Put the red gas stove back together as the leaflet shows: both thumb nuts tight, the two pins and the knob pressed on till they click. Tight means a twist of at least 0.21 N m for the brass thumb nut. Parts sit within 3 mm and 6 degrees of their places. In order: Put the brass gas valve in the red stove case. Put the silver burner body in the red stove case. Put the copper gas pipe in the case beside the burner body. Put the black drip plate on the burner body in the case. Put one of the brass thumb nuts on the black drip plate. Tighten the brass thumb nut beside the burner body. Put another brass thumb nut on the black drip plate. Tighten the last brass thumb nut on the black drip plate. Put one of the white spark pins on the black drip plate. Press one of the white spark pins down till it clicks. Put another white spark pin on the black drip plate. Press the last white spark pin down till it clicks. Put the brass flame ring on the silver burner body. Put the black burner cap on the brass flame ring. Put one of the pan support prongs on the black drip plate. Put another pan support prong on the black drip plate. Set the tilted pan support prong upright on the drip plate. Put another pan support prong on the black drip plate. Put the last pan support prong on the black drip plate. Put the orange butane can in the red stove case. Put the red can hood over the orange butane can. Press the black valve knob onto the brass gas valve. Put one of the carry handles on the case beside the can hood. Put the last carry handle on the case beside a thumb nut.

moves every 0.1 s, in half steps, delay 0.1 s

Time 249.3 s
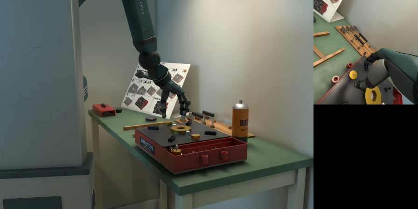C511 R513564550498600502582501557066t515508624i521588626m504589625e465430509

R469500614504480501500m500501500
R469500614504480501500
R469500614504482501500
R468500612504482501500
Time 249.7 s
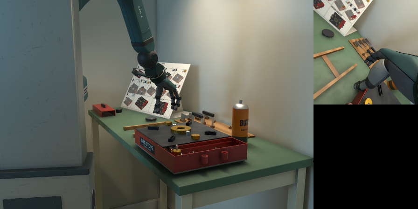C511 R507564574496600504573500568072t515504624i521590626m504590625e461434519

R468498612503484503500
R468498612503486503500
R468500612504486501500
R469500610504486501500
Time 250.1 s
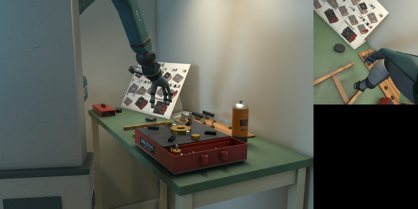C511 R500564598494600504565500576072t515504624i521590626m504590625e458440529

R471500610502488501500
R471500610501488503500
R470506606504490501500
R474530593504492501500
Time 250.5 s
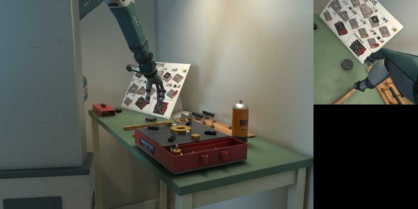C511 R494565621492600505558501582072t515504624i521590626m504590625e455450539

R480552575502494501500
R488558544502496501500
R494550517
R497528503
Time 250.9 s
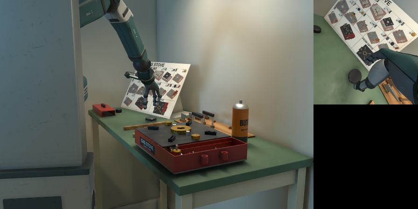C511 R491575632491600505555501583072t515504624i521590626m504590625e455460545

R500510500
hold
R501500498
R501502498
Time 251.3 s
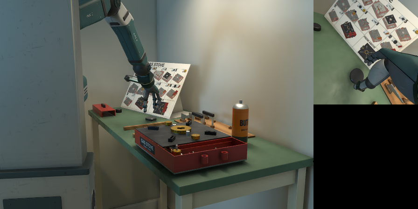C511 R491577632492600505555500583072t515504624i521590626m504590625e455463547

R502516501
R502532501500502500500
R502538501
R502536501
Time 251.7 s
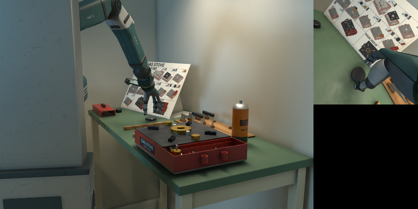C511 R491582632491599505556500583072t515504624i521590626m504590625e456466547

R500534500
R499526502
R497514501
R498506499500500500500
